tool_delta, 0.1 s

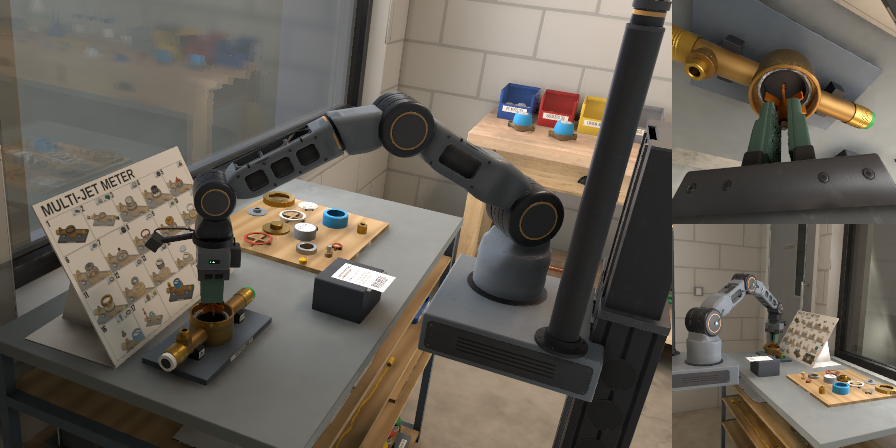R -166 589 1044, 0 100 1, -23 -1 97, 11. Base. Camera 694, 4 38 92, 100 -10 0

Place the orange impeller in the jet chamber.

R500500502500500500497 B500500500
